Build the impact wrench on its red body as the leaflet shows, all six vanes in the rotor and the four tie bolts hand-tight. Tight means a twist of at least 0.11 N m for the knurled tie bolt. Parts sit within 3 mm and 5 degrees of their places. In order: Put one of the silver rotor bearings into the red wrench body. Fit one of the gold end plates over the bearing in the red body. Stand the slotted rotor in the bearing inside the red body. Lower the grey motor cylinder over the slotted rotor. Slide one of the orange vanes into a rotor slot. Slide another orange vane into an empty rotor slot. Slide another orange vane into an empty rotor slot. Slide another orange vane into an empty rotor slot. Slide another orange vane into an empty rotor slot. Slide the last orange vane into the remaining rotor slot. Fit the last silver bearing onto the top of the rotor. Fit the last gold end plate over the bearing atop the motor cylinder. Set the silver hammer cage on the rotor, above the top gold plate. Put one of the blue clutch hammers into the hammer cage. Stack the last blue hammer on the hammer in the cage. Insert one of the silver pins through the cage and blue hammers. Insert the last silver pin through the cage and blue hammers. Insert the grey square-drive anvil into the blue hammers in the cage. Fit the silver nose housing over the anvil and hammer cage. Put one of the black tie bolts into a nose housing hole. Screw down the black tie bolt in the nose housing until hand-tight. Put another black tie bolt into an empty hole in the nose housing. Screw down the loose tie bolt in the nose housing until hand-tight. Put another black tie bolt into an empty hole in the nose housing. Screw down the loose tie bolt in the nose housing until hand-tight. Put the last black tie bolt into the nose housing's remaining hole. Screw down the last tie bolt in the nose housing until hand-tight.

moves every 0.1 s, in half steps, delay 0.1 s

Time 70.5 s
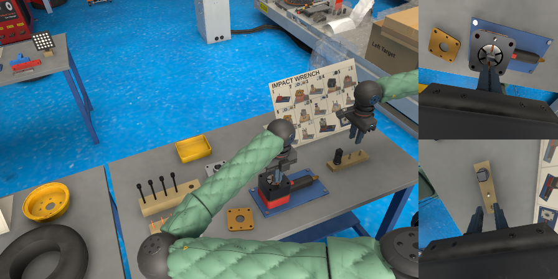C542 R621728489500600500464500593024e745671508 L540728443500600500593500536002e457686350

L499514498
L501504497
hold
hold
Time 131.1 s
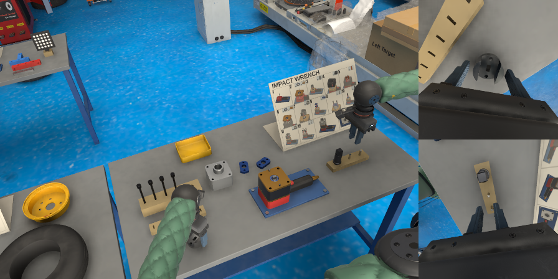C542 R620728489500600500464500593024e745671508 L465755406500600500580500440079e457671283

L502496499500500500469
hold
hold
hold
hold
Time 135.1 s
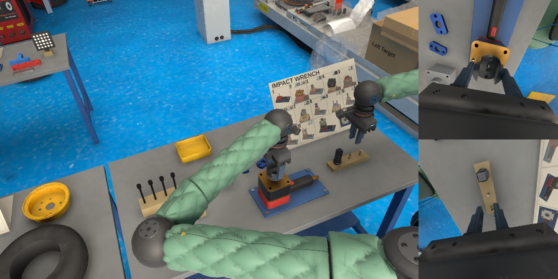C542 R621728489500600500464500593024e745670508 L538721448500600500536500407059e455674354

L498512496
L499512498
L499510498
L501510497
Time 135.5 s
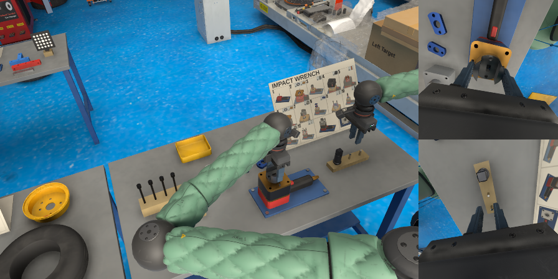C542 R621728489500600500464500593024e745670508 L538725448500600500536500407059e455676353

L501504497
hold
hold
L501498497500500500516
hold
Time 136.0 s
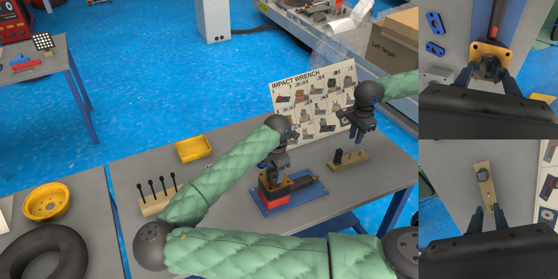C542 R621728489500600500464500593024e745670508 L538726448500600500536500407059e456677353

hold
L499498498
L499484498
L499460498
L499446503502504499500
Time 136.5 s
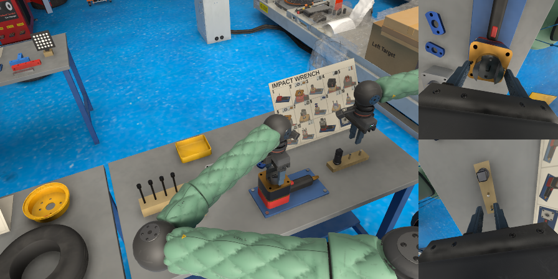C542 R621728489500600500464500593024e745671508 L538725448500600500536500407075e456677353

L500450509500512500500
L498460523500520500500
L497472535500528500500
L498484541500534500500
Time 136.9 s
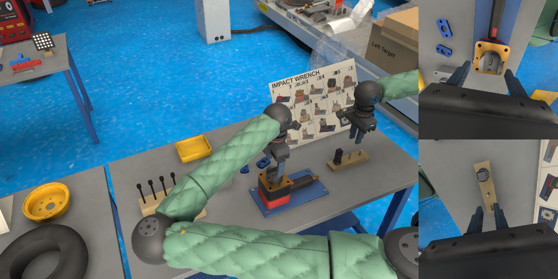C542 R621728489500600500464500593024e745671508 L538715450500600500529500404075e456672355

L496492546501538502500e511492541
L496498546501538502500
L495500545500540500500
L497504544500538500500
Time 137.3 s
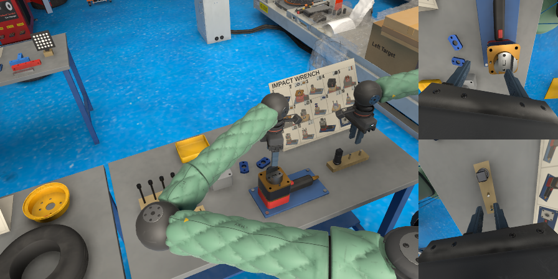C542 R621728489500600500464500593024e745670508 L537714460500600500502500400075e458670363

L496506546502538499500
L496508546503538501500
L495510545503538501500
L496514546500540500503
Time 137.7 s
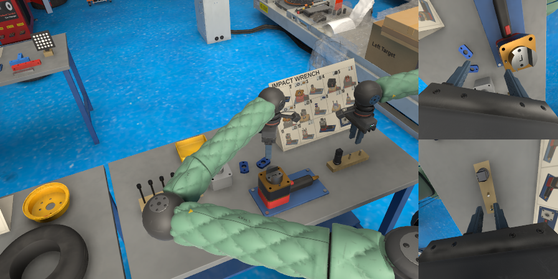C542 R621728489500600500464500593024e745670508 L536716470500600500474500403075e460671370

L496520546500538500500
L495528545502538499500
L495536545503538501500e517510534
L495550545501536502500e520518537
